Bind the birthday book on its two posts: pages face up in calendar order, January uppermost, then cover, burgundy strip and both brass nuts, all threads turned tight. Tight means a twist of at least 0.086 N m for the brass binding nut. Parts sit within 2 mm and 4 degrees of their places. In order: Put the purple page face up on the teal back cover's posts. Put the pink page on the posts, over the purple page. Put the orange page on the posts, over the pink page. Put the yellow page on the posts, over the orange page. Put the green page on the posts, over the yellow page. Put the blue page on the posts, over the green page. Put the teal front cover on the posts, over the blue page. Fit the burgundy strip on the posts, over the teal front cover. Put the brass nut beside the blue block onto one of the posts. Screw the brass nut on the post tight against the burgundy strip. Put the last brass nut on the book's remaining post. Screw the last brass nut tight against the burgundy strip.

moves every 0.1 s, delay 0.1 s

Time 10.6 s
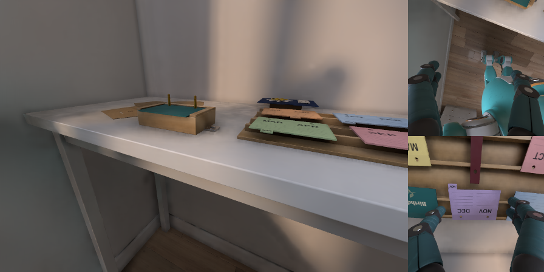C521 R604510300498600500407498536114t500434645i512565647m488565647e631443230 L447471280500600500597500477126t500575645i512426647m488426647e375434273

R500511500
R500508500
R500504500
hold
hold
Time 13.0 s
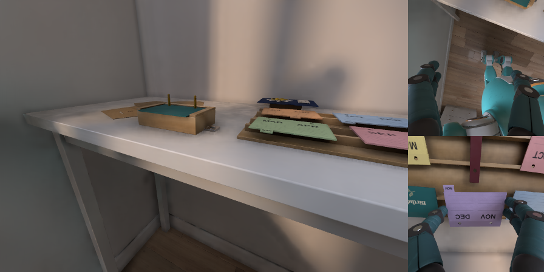C521 R603507300498600501407498536102t500439646i512559647m488558647e631442230 L447471280500600500597500477126t500575645i512426647m488426647e375434273

R458474508e488485523
R450483508
R447491509500501499500
R445496510
R445499510500501500500
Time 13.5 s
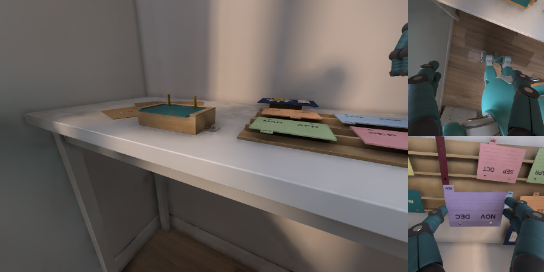C521 R581496304499600501407498536102t500439646i512559647m488558647e625436243 L447471280500600500597500477126t500575645i512426647m488426647e375434273

R445500510500501501500e474492536
R446500510e470491535
R445500510e467493535
R445500510500501500500e464494534
R446499510e462494531
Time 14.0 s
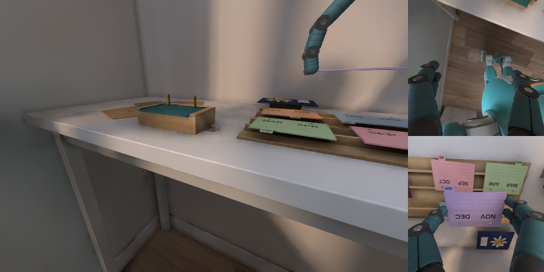C521 R551495310498600500407498537102t500439646i512559647m488558647e610432262 L447471280500600500597500477126t500575645i512426647m488426647e375434273

R446500510500501501500e459495529
R446501510
R446500510
R445500510500501500500
R445500511e450501519
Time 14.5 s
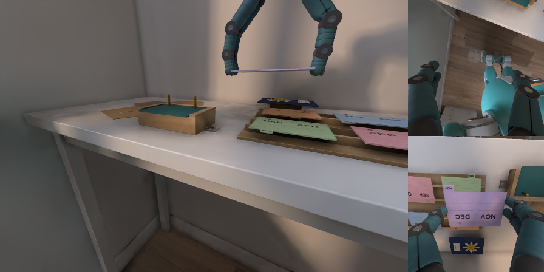C521 R522495315498600500408498539102t500439646i512559647m488558647e587431278 L447471280500600500597500477126t500575645i512426647m488426647e375434273

R445502511e448501515
R446504510e449504512
R449507509e451509510
R454510508e456510506
R469517506
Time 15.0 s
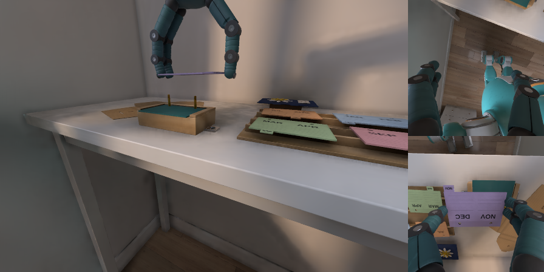C521 R493497321498600500408499540102t500439646i512559647m488558647e559433286 L447471280500600500597500477126t500575645i512426647m488426647e375434273

R484520503
R495517501
R499511500
R500507500
R500506500
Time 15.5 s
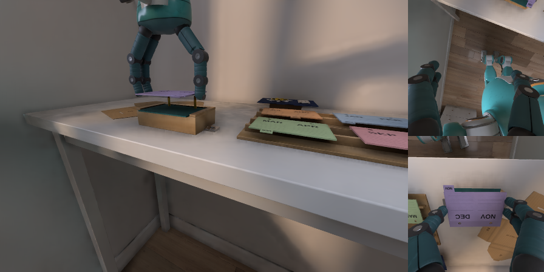C521 R484505322498600500408498540102t500439646i512559647m488558647e550438288 L447471280500600500597500477126t500575645i512426647m488426647e375434273

hold
hold
hold
hold
R500500500500501500500
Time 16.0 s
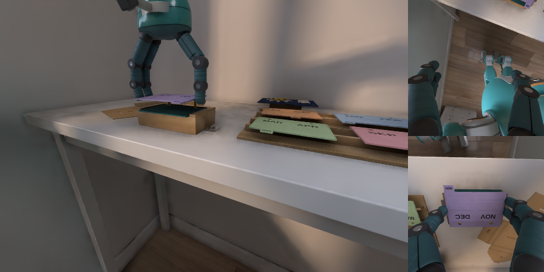C521 R484507322498600500408498540102t500439646i512559647m488558647e551439288 L447471280500600500597500477126t500575645i512426647m488426647e375434273

Rt500506501i500495501m500494501
hold
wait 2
R501500500500499500500
hold
R501500501
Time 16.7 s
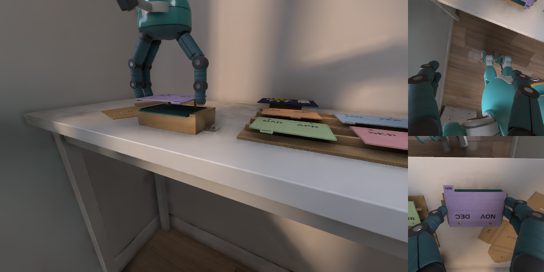C521 R484507322498600500408498540102t500439646i512559647m488558647e551439288 L447471280500600500597500477126t500575645i512426647m488426647e375434273

hold
hold
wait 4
R499500500
R499500500500501500500
hold
